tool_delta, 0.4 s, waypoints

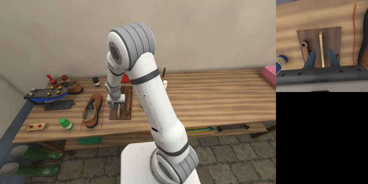R -140 678 428, 1 100 0, -100 1 0, 34. Base. Head -5 50. Camera 761, 0 77 64, 100 0 0

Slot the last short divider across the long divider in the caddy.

R500500542500500500500
